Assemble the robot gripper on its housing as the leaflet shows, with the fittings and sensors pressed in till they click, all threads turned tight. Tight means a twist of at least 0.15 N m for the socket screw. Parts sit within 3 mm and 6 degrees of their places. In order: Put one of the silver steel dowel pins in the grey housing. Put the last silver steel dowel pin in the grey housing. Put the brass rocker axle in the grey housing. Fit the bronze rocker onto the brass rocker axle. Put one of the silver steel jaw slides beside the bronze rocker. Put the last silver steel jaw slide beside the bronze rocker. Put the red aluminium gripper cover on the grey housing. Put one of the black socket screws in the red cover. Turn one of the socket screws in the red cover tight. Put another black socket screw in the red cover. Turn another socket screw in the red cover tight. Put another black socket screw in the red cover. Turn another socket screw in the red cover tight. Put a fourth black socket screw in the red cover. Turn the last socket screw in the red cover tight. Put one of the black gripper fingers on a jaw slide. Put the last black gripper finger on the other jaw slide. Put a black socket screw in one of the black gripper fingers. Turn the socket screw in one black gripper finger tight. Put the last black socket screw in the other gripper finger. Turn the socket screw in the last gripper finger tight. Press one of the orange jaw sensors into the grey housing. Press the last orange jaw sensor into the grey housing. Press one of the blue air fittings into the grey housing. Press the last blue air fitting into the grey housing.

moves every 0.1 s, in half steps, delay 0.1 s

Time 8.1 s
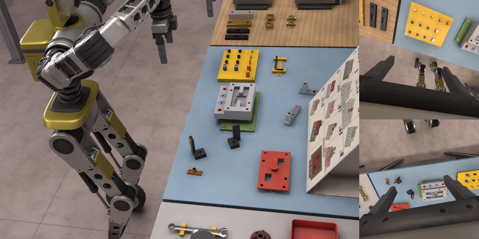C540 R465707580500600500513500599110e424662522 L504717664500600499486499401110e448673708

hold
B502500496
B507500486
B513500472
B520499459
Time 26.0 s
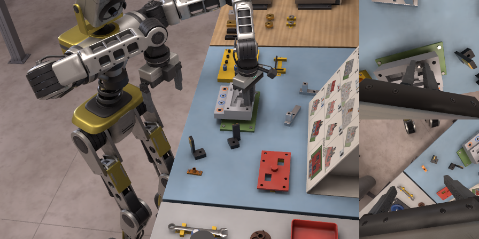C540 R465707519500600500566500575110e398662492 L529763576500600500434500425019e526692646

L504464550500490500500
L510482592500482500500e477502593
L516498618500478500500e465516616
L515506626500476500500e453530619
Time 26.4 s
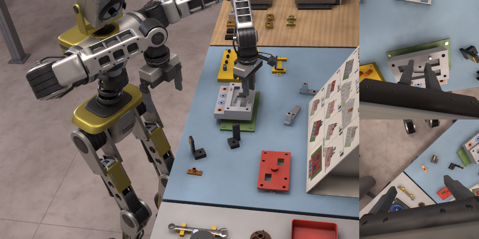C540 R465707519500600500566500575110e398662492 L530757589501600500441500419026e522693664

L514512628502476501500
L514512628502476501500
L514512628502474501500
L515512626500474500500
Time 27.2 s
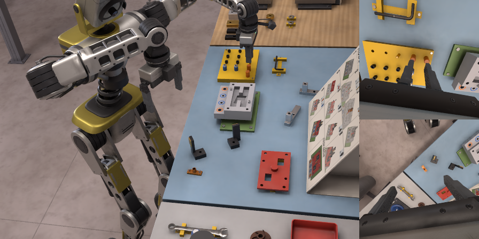C540 R465707519500600500566500575110e398662492 L537762644500600499475499403026e489713700

L506532551502490501500
L505528519
L501516503
hold
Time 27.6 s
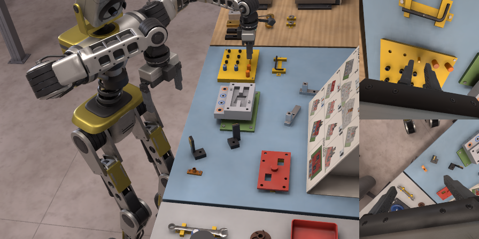C540 R465707519500600500566500575110e398662492 L538768653500600500480500402026e485714702

L500500500
hold
L500502500
L501518498
L501532498
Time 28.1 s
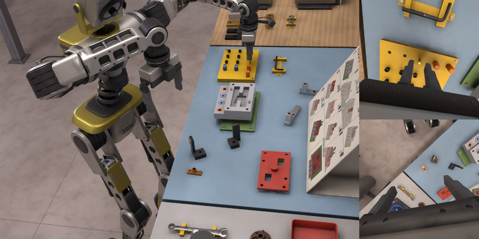C540 R465707519500600500566500575110e398662492 L538769653500600500480500402026e485714702

L500526500
hold
hold
L500498500500500500475
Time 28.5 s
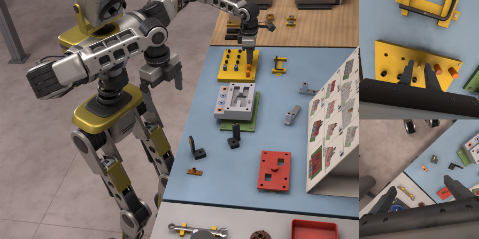C540 R465707519500600500566500575110e398662492 L538773653500600500481500402026e485713702

hold
hold
hold
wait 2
L501484498
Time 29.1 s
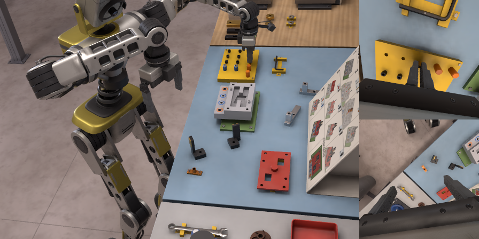C540 R465707519500600500566500575110e398662492 L538773653500600500481500402007e485713702

L501462498e501508498
L499434493500502500500
L495418481500504500500
L485432443502512501500
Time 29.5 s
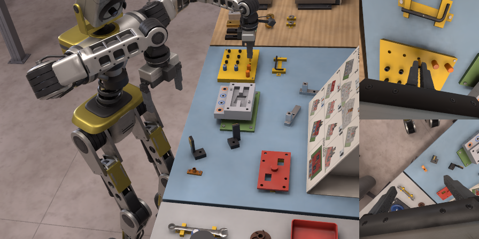C540 R465707519500600500566500575110e398662492 L538762652500600500480500402007e487714702

L478456405502522501500
L473472386500526500500
L472476383500526500500
L471476385499526502500
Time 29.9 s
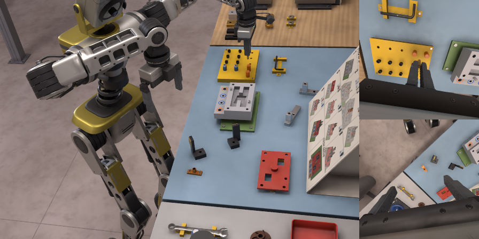C540 R465707519500600500566500575110e398662492 L533753632500600501465501406007e501706693

L472476383497526501500
L472478383498526499500e567446416
L472478383498526499500e562446407
L474476384498526499500e554446397
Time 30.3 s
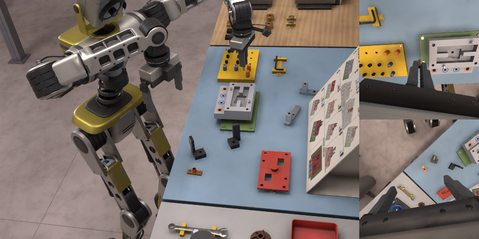C540 R465707519500600500566500575110e398662492 L526748607500600501447501415007e516695675

L474486390499524502500
L481518422497518501500
L492550459498510499500
L499564487
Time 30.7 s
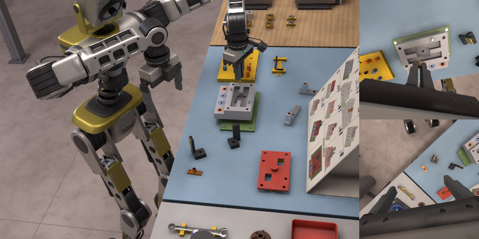C540 R465707518500600500566500575110e398662492 L521749587500600500434500425007e523690658

L502562496
L500548500
L499532502
L499516502
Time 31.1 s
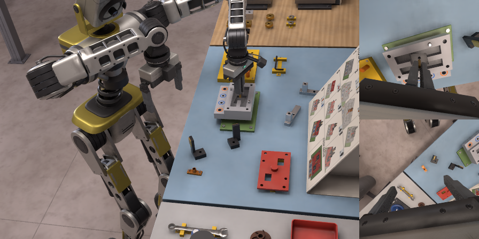C540 R465707519500600500566500575110e398662492 L522760586500600500434500425007e524694657

hold
hold
hold
L500504500
L501508498
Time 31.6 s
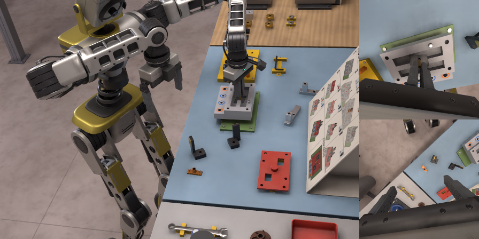C540 R465707519500600500566500575110e398662492 L521762586500600500434500425007e524694657

L501512498
L500510500
L499506502
hold
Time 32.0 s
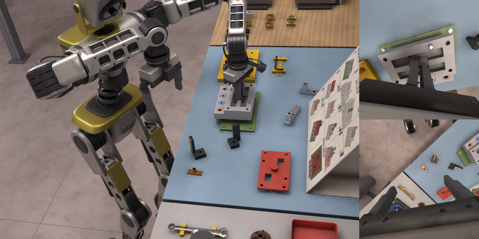C540 R465707519500600500566500575110e398662492 L521764586501600500434500425007e524695656

L500504500
hold
hold
L500508500
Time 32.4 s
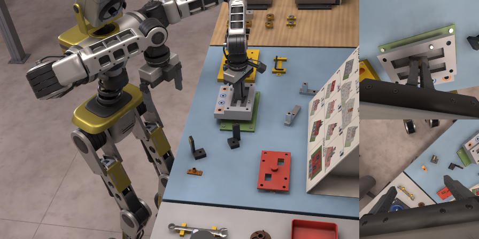C540 R465707519500600500566500575110e398662492 L521764586500600500434500425007e524695656

L500514500
L500510500
L500504500500500500510
L500500500500500500508
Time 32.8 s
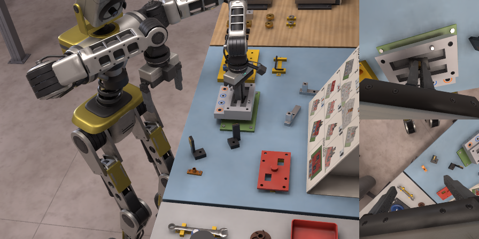C540 R465707519500600500566500575110e398662492 L521766586500600500434500425017e525696656

hold
hold
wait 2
R490510489 L500482500
R476524474 L498466495500494500521e498482499
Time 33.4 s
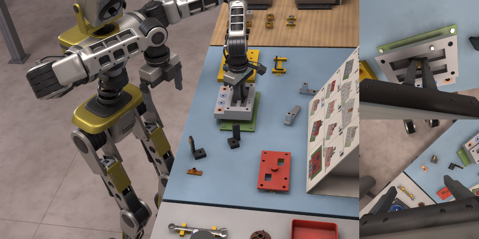C540 R465707519500600500566500575110e397662492 L521766586500600500434500425015e524695656

R458540456500502500500 L486462477500468500500e502476479
R446554439 L473468458500440500500e508478457
R436562431 L466482444500422500500e509480439
R432566427500502500500 L464494438500412500500
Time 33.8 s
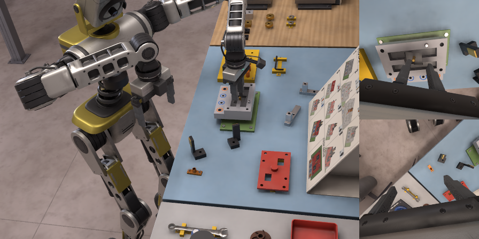C540 R455717508500600500566500575110e384670485 L518758580500600500460500409036e526690648

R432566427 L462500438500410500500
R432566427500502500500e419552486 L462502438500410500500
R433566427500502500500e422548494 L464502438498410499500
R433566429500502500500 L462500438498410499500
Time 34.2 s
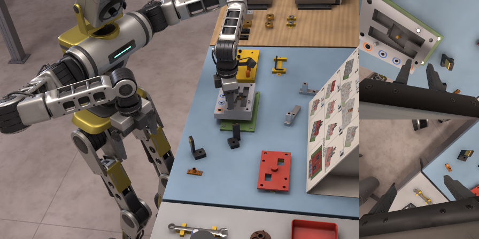C540 R440731492501600500567499574110e366682482 L509758566500600501525501403036e526688633

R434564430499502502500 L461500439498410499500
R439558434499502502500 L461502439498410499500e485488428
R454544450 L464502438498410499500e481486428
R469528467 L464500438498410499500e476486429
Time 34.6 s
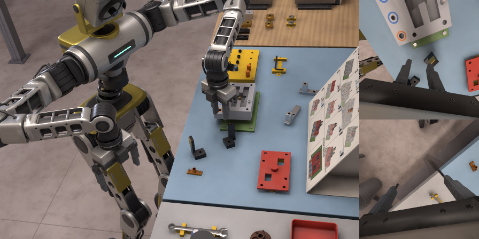C540 R427744478500600500568500573110e354692483 L501759553500600500580500440036e523686617

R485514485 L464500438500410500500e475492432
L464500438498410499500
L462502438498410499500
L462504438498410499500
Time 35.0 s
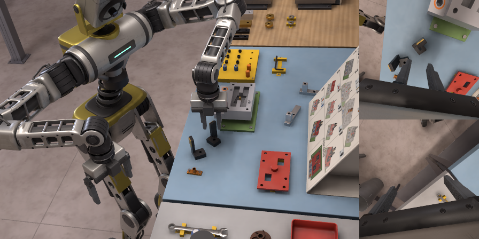C540 R424747475500600500568500573110e352693484 L493759540500600500600500502036e517684602

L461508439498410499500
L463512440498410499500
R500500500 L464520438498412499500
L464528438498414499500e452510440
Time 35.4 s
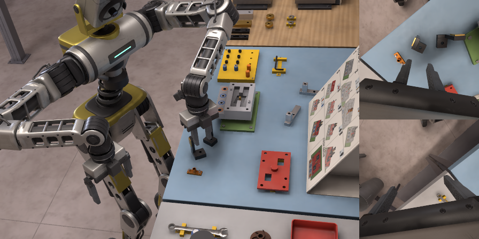C540 R424747475500600500568500573110e352693484 L485761526500600500577500564036e508686589

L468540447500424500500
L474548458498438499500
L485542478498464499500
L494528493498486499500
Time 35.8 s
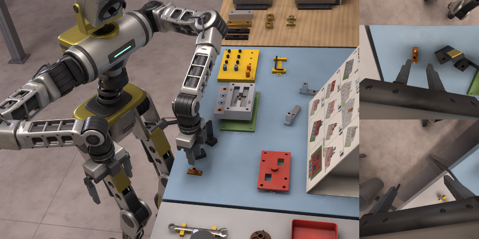C540 R424747475500600500568500573110e352693484 L478770516500600500535500594036e501691579

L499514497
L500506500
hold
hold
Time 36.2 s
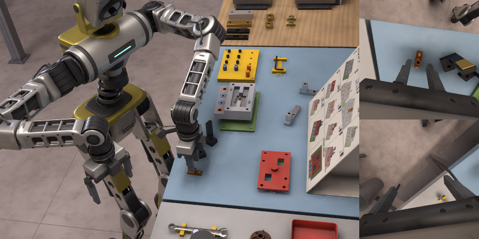C540 R424747475500600500568500573110e352693484 L478773516500600500533500595036e500692579

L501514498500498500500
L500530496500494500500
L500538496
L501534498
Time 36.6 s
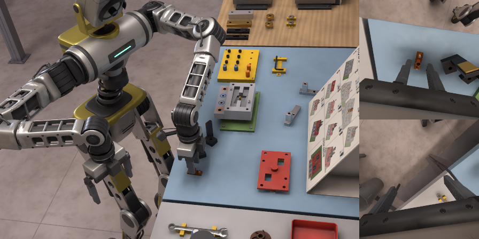C540 R424747475500600500568500573110e352693484 L478777515500600500530500595036e500695578

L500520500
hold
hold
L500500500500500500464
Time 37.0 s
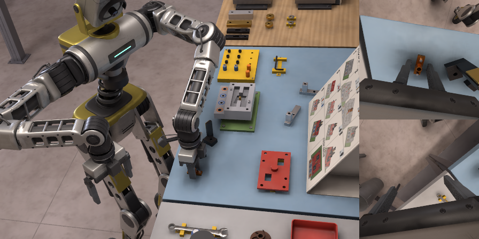C540 R424747475500600500568500573110e352693484 L478780515500600500530500595036e499696577

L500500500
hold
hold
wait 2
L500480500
